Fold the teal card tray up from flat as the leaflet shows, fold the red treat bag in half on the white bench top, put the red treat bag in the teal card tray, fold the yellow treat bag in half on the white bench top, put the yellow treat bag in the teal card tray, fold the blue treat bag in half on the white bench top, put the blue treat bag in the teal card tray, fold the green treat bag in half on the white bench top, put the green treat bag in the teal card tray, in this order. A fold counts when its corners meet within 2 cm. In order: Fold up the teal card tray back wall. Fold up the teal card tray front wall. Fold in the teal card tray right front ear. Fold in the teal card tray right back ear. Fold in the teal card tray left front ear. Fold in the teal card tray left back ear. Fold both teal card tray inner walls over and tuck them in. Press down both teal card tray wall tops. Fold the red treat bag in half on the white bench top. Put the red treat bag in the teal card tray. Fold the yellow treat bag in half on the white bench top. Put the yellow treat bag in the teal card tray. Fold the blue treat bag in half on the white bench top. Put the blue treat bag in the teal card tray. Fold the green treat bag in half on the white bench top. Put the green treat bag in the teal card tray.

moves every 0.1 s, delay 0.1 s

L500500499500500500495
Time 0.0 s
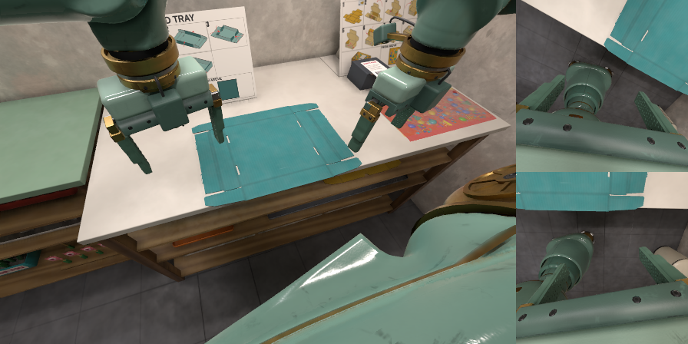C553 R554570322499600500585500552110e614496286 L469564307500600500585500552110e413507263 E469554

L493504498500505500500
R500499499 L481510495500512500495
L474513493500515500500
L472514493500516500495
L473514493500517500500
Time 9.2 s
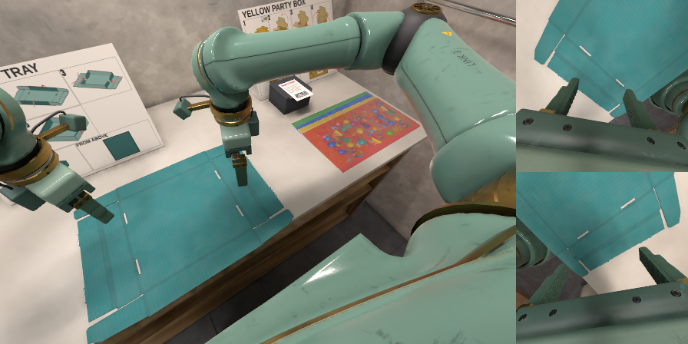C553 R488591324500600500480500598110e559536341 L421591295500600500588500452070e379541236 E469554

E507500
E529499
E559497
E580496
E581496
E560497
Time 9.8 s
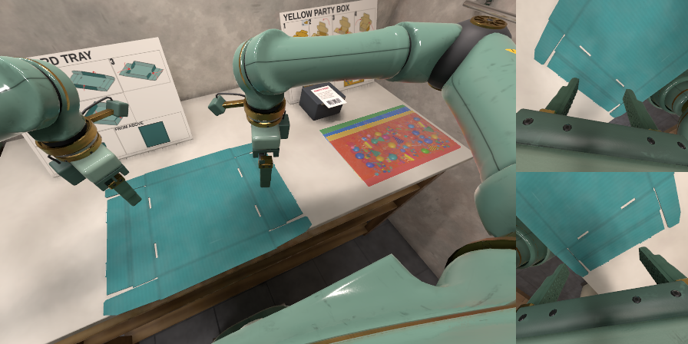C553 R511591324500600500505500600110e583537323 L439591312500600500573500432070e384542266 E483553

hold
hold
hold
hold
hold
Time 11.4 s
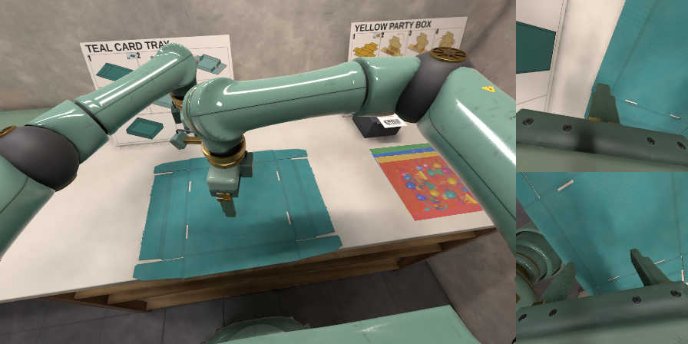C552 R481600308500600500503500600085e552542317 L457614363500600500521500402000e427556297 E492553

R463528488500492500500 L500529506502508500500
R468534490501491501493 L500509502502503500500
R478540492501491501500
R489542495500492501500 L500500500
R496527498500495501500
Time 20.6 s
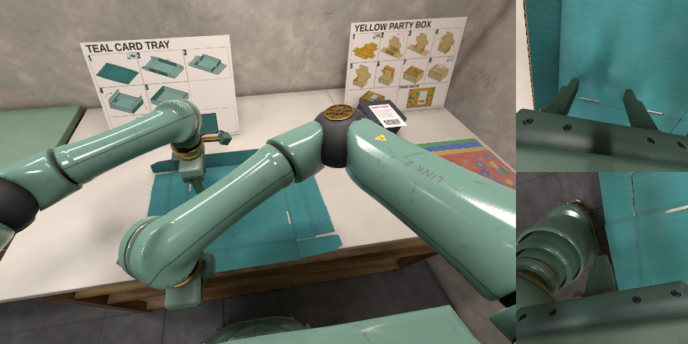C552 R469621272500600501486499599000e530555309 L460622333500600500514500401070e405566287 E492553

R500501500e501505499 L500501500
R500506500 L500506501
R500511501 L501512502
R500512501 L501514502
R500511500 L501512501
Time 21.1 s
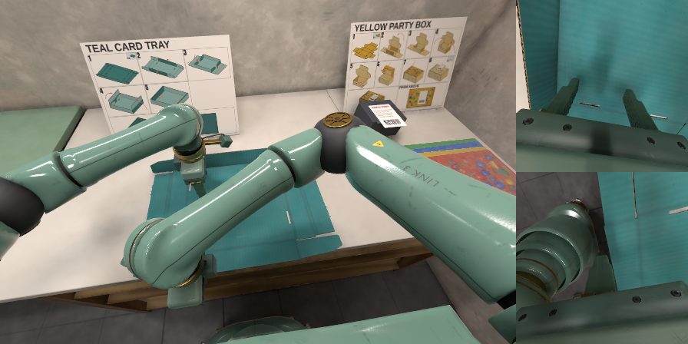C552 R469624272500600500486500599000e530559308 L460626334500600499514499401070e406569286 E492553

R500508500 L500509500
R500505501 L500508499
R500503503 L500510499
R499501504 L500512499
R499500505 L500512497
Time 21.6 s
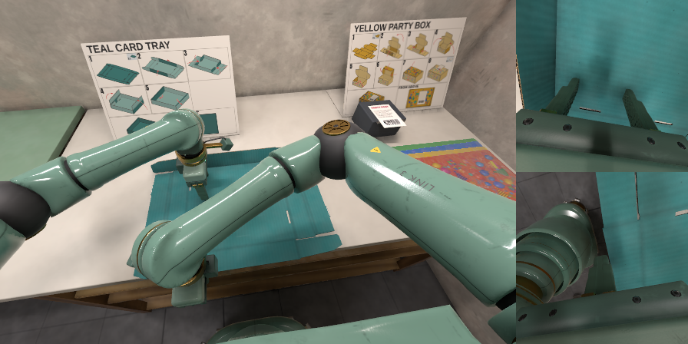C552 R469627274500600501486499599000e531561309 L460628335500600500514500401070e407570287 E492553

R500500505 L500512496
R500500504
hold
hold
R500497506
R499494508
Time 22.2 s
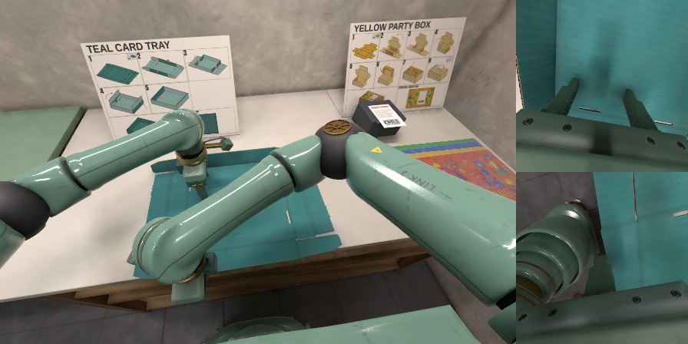C552 R469627274500600499486501599000e531561309 L460628335500600500514500401070e407570286 E492553

R499491508
R499489509
R499485511
R499483512
R500493502
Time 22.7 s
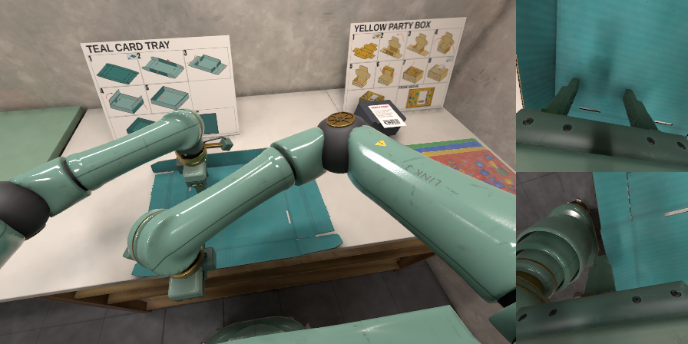C552 R469621275500600498486502599000e532556310 L460628335500600500514500401070e407570286 E492553

R501506491
R501514489
R500514498e500513496
R499505508501500500500e503506499
R498494515502500500500e503495503
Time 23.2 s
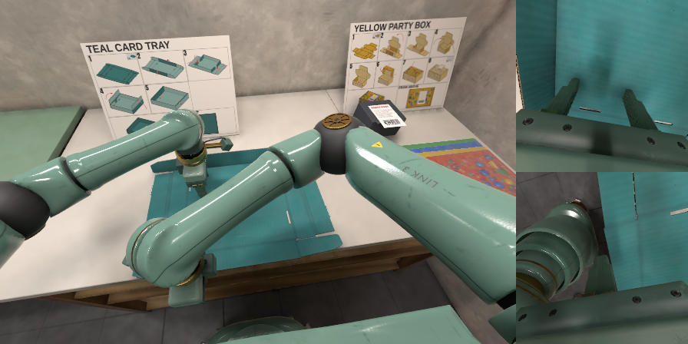C552 R469625273500600500486500599000e531560309 L460628334500600500514500401070e407570286 E492553

R498488516504500500500
R497486520506501501500
R497488522508501501500
R497491524509500501500
R496495527509500501500
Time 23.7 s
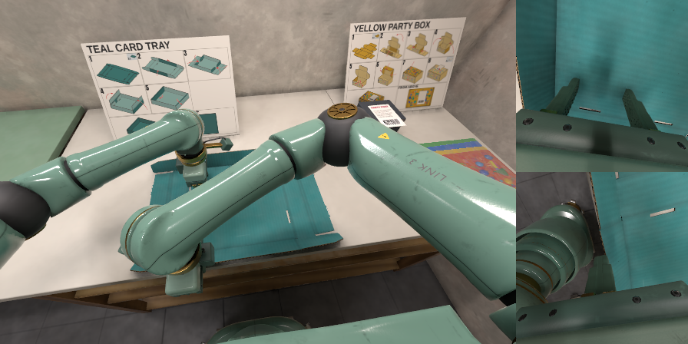C552 R468619279500600506486494599000e530553311 L460628335500600501514501401069e407570287 E492553

R496500530510500501500
R497505530509500501500
R497507527508500501500
R498509524507501501500
R499509520506501501500
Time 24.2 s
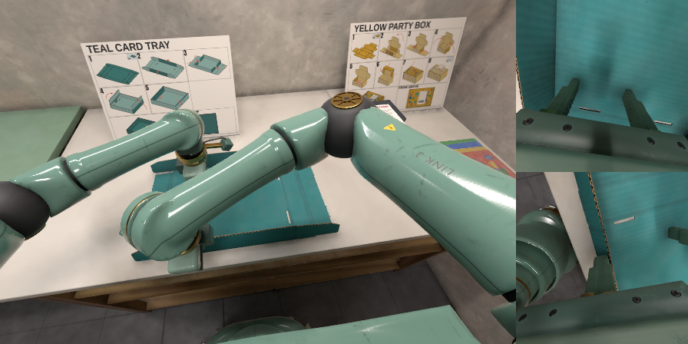C552 R466619291498598520486480597000e531552311 L460628335500600500514500401069e407570286 E492553

R500505514
hold
hold
R500501508
hold
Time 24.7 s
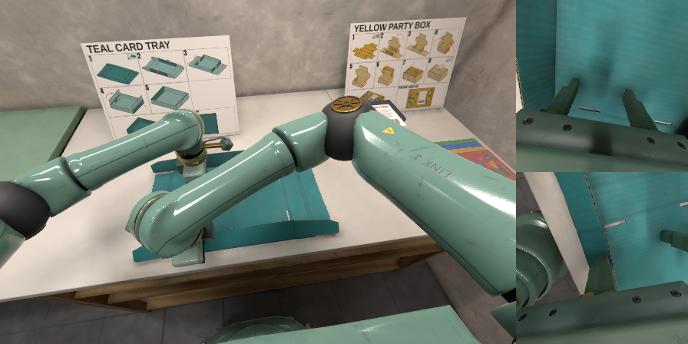C552 R466620293497597522487477597000e532553311 L460628335500600500514500401069e407570287 E492553

hold
hold
hold
hold
hold
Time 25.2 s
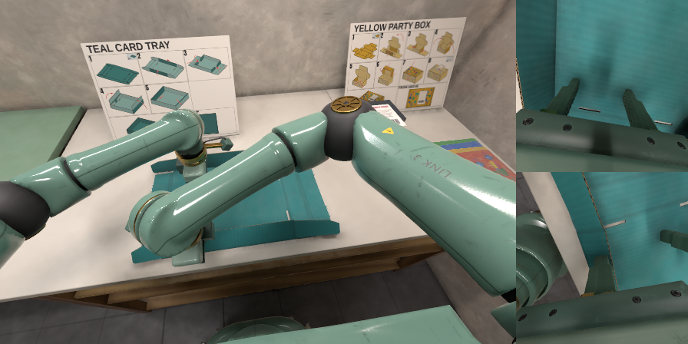C552 R466621293497597522487477597000e532553311 L460628335500600500514500401069e407570287 E492553

hold
R501496498497500499500 L500511496
R503491489493500499500e502499501 L500510496
R504491480490500498500e502500501 L500509496
R507493474490500498500 L500507497
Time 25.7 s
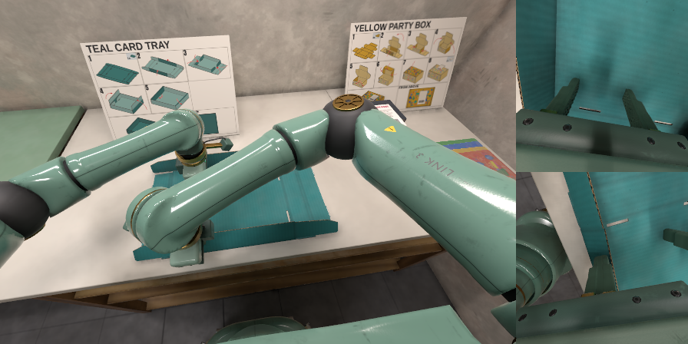C552 R467618289498599515486485598000e532552311 L460628334500600500514500401069e406570286 E492553

R521494475
R538495479
R547498488495500500500
R551501496490500498500e552507510
R552502502488501497500e559510506
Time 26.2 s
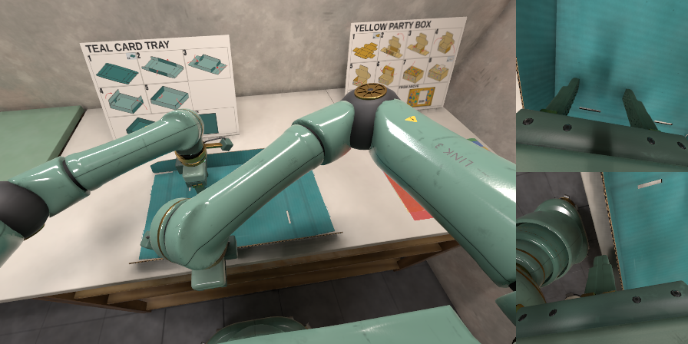C552 R484615279499600504486496599000e548551316 L460628334500600500514500401069e406570286 E492553

R551503505488500498500
R551503506488500498500
R551504506489500498500
R551507506490500498500
R551510506491500498500
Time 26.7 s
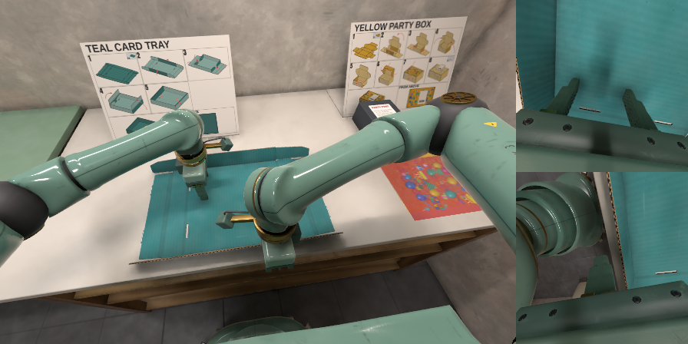C552 R512617282502599483487517598000e583554312 L460628334500600500514500401069e406570286 E492553

R550513506492500498500
R546514509493500498500e545505474
R533510521495500498500e529502482
R517505533
R505502536 L500507497
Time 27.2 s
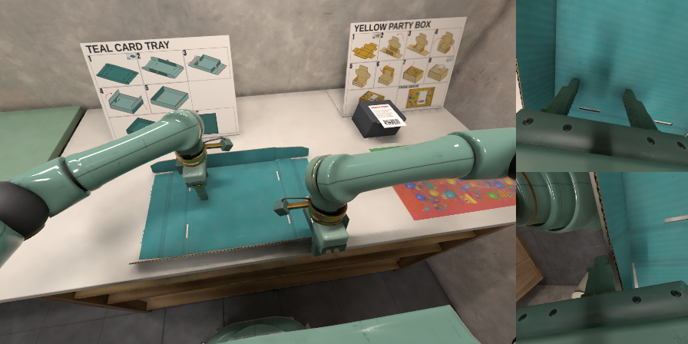C552 R534623290504596471487529595000e603555302 L460628334500600500514500401069e406570286 E492553

R498500534
R488498529
R478496523
R471494513
R467494504
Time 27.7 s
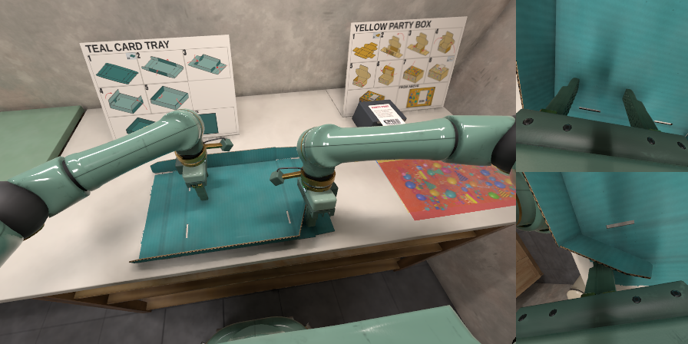C552 R528622306504596471487529595000e593554308 L460628334500600500514500401069e406570286 E492553

R467498495
R471501490
R482502491
R494498496502500501500
R500479500507500501500
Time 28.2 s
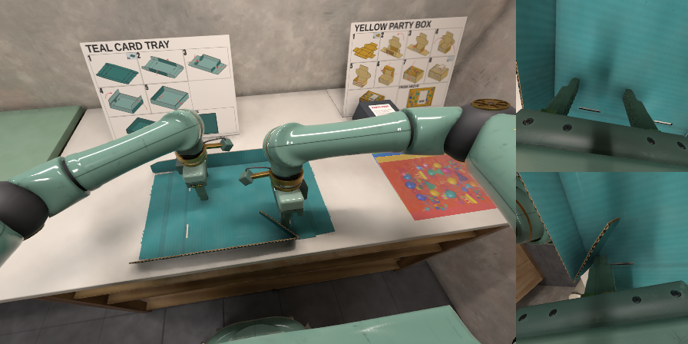C552 R515621303505596471487529595000e583554312 L460628334500600500514500401069e406570286 E492553

R502462503512501502500
R501469510513506502500
R500485520511511501500
R497493535509514500500
R494495547509515500500
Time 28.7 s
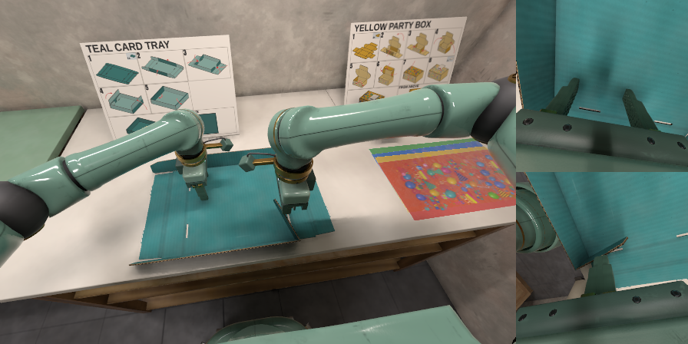C552 R515609309501600492498508600000e586544312 L460628334500600500514500401069e406570286 E492553

R493497552509515501500
R494498554509514501500
R496498554509514501500
R498499552509515501500
R502501548508516502500
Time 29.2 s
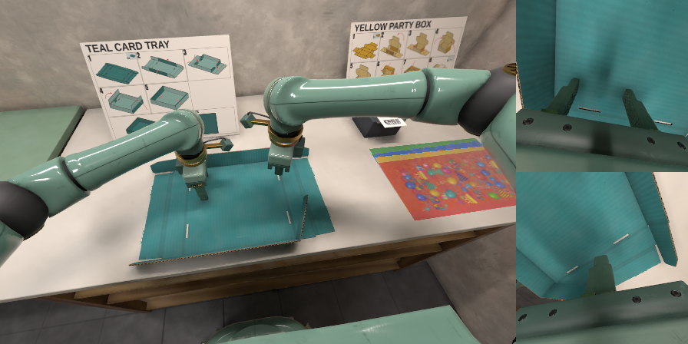C552 R512607338499600508527493596000e580543314 L460628334500600500514500401069e406570286 E492553

R505501545506517503500
R508502543506517503500
R511504541506517503500
R514510540504513503500
R515517537503509502500
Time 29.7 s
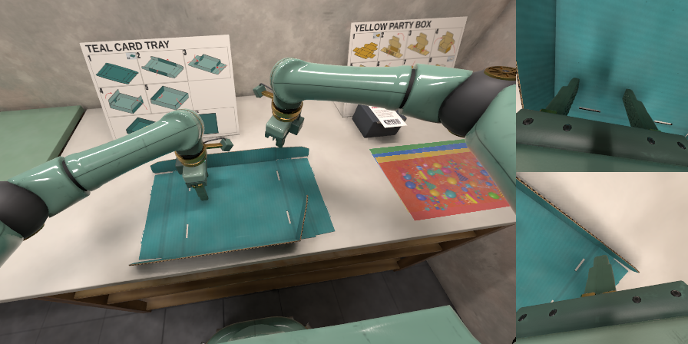C552 R516608363498598518556486582000e577546315 L460628334500600500514500401069e406570286 E492553

R513531526
R511541511
R514530491
R518512474
R515503467
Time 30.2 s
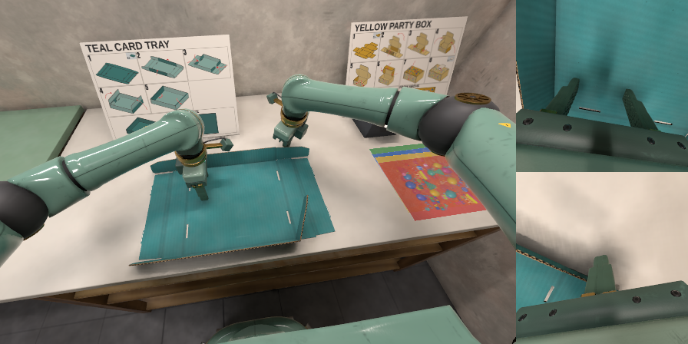C552 R523622369497598521561485578000e581553312 L460628334500600500514500401069e406570286 E492553

R510506466
R498503469
R486498471
R474496478
R468495487
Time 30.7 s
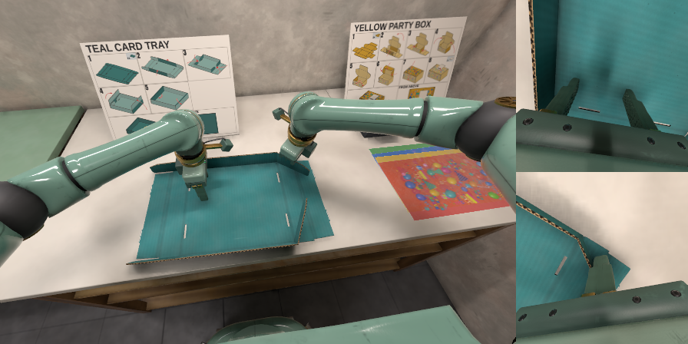C552 R522622352498598521561485578000e586552311 L460628334500600500513500401069e406570286 E492553

R467498497500500500500
R469502503
R480503503
R492501502
hold
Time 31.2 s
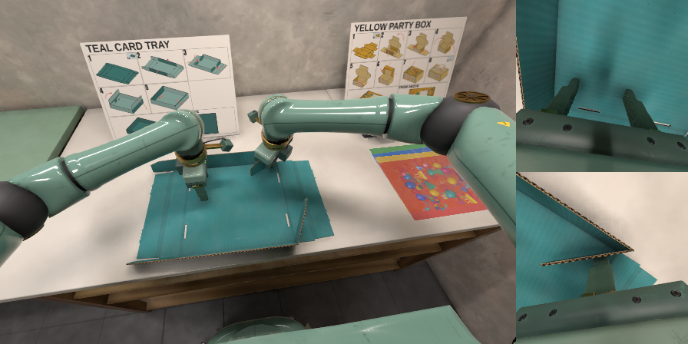C552 R508621351498598521561485578000e575553314 L460628334500600500513500401069e406570286 E492553

hold
hold
hold
R500501501
hold
R500500501
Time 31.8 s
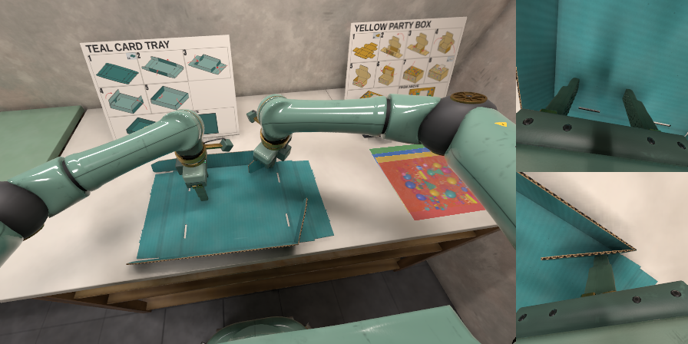C552 R508622351498598521561485578000e575553314 L460628334500600500513500401069e406570286 E492553

hold
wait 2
R501479496
R502460492499499500510
R502469487498494499500
R501488483496488498511 L500504498
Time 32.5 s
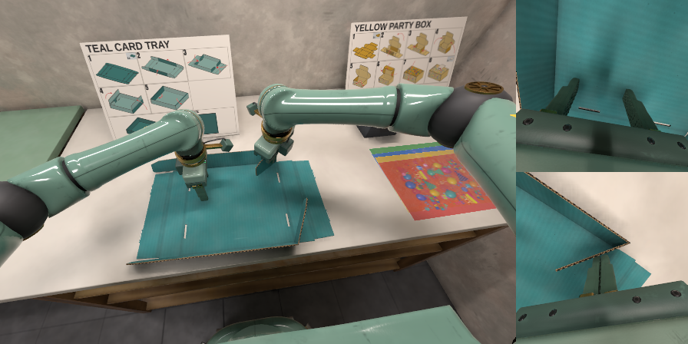C552 R508611349497598520559485579010e578547315 L460628334500600500513500401069e406570286 E492553

R497498479494485498500 L499486492499501500500
R494500476494484497511 L498467483498502500500
R493499472494483497500 L497464469497502500500
R492500471494483497511 L496474455495501499460
R492501474494484498500 L494483449494500499460
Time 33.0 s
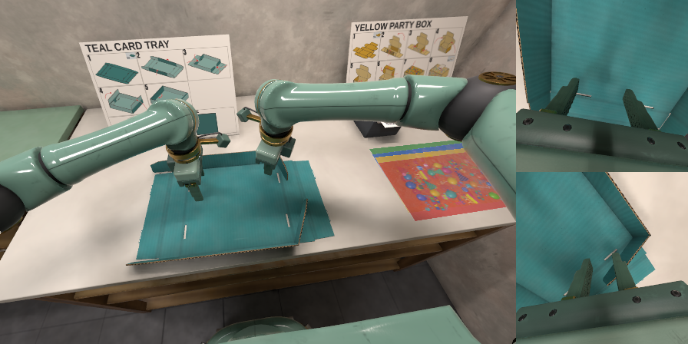C552 R506610336498599510532491594043e577546315 L459616323500600497511497401069e398562284 E492553

R493501477494484498517 L493488447494500500460
R495503481495483498500 L492491446494500500478
R497509484496483498529 L491494446494500500484e479496483
R499525488498484498500 L489496446493500499500e480499480
R500539492499485499500 L486499447491500499500e479499478
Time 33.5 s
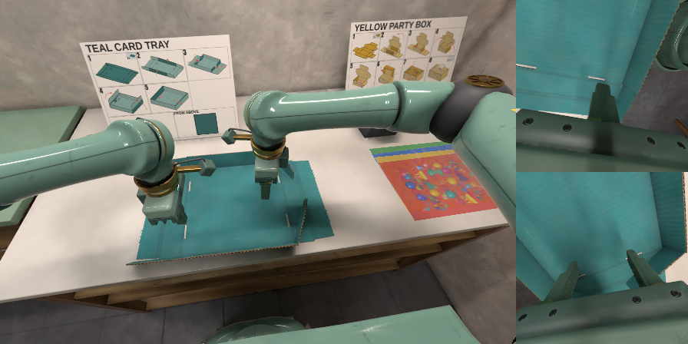C552 R503613325500600501500499600089e574551315 L455611294502599488511488401000e385558275 E492553

R500533495500491500500 L482506449490500499500e480502475
R500519498500497500500 L481515453489500499500e480507471
R500511499500499500500 L483529470491500499500e488516474
R500509500 L488538487494500500500e496522480
R501506500 L494527496e500515490
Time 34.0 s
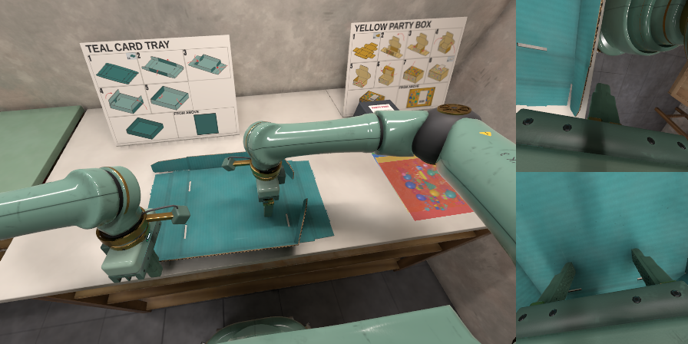C552 R503626324501600500488500599089e574558313 L446620273504596472511472405000e377565262 E492553

hold
R501506500
hold
hold
hold
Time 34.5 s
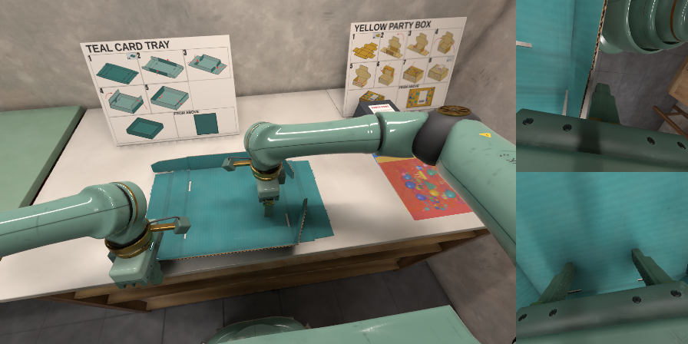C552 R503626324500600500488500599089e574558313 L445625272503596471511471405000e377566261 E492553

L500500501
hold
L501499501
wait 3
L492501517
R501507500 L485502532
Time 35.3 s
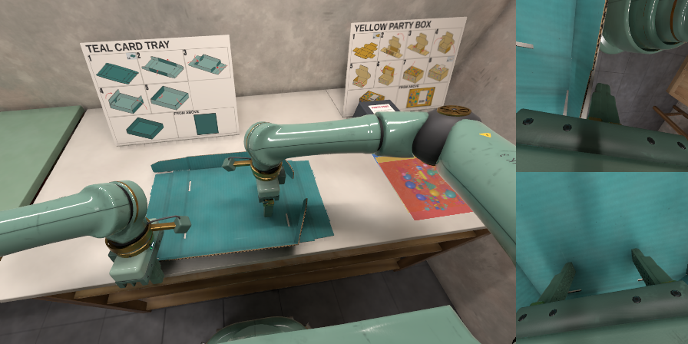C552 R503626324500600500488500599089e574558313 L444625276503596471511471405000e377565262 E492553

L488501536
L495500534
L505497531
L515495527
L525494520
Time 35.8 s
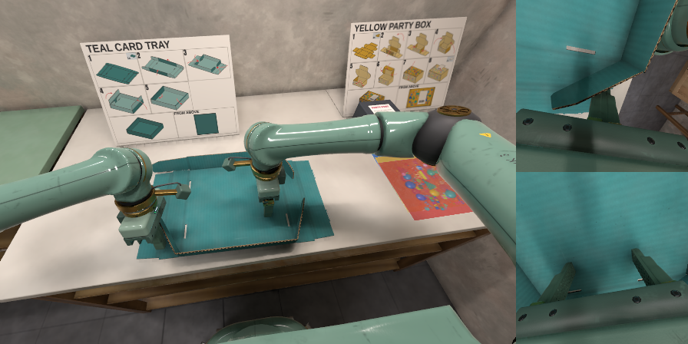C552 R503626324500600500488500599089e574558313 L444624293503595470511470405000e383564270 E492553

L531494512
L532497503
L530501497
L519502496
L507498498501500499500
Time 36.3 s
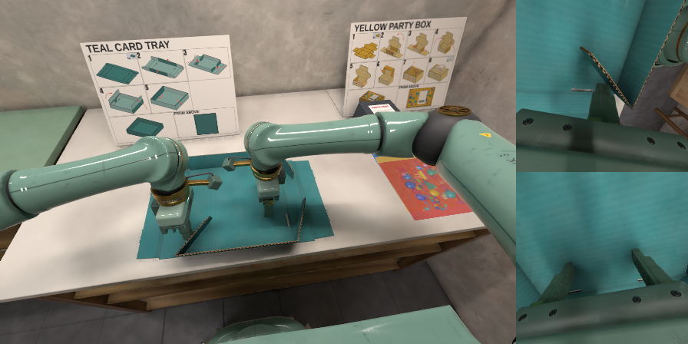C552 R503626324500600500488500599089e574558313 L459623295503596471511471405000e393565279 E492553

L500480500507500500500e494491499
L497463503512499501500e489479500
L496469510513494502500
L498485520511488502500
L497493535509486502500
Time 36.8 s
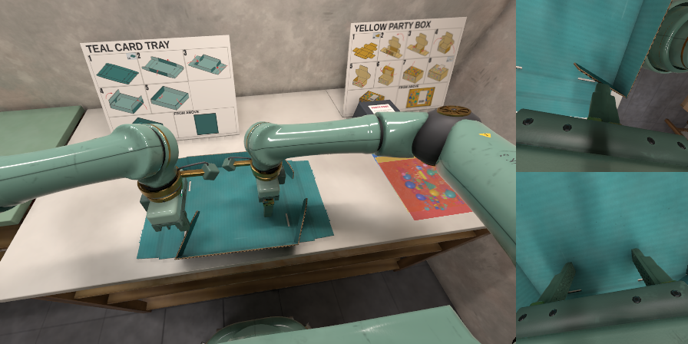C552 R503626324500600500488500599089e574558313 L458611299502599490521490403000e389558280 E492553

L495495547509485501500
L494496552508485501500
L492497554508486501500
L489498554509486501500e510503507
L486499552509485501500e510504506
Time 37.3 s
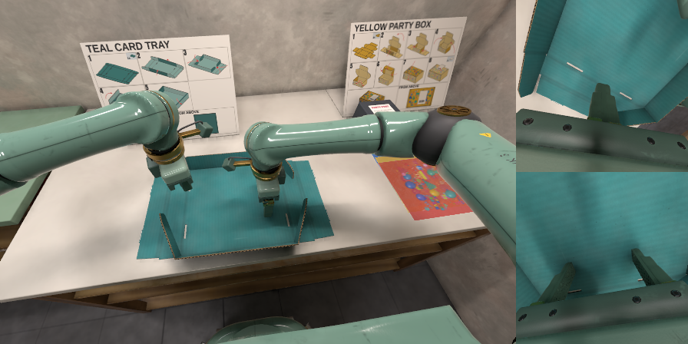C552 R503626324500600500488500599089e574558313 L454609327500600506547505412000e394556284 E492553

L483501547508483500500e508503504
L483502542507483499500
L481503539506483498500
L480505538506483498500
L478510537505486498500
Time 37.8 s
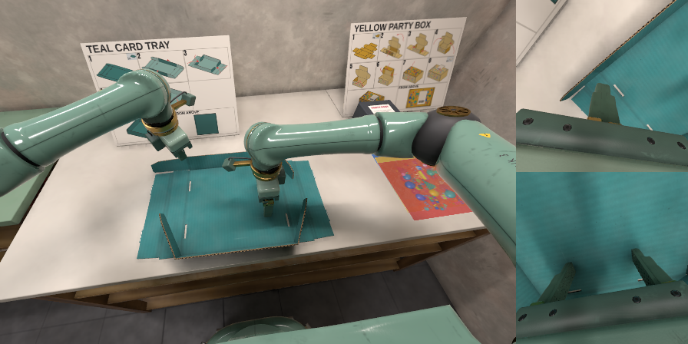C552 R503626324500600500488500599089e574559313 L444610351498598517573513432000e398558287 E492553

L477517534504491499500
L481531523502496500500
L487541509
L488530488501500500500
L488513471
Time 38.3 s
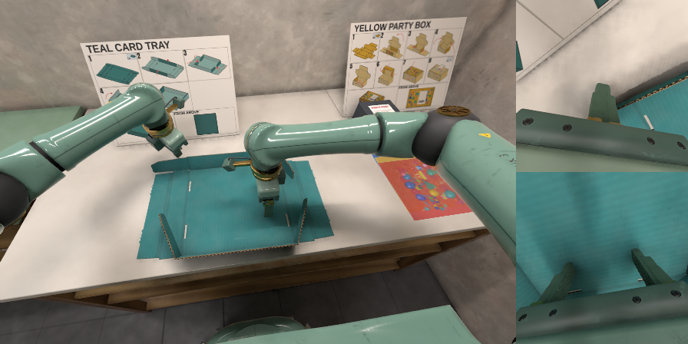C552 R503626324500600500488500599089e573558313 L435624358498598520578514439000e400565285 E492553

L493503465
L499506464
L509503470
L519499476
L528496485
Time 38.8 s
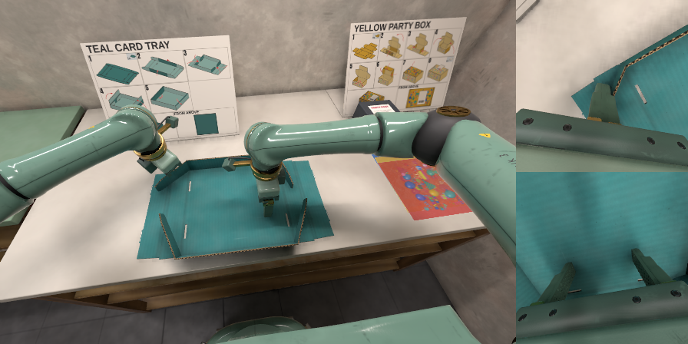C552 R503626324500600500488500599089e574559313 L438624342498598521578515440000e391566277 E492553

L533495495
L533498505
L529501510
L518502508
L507498504
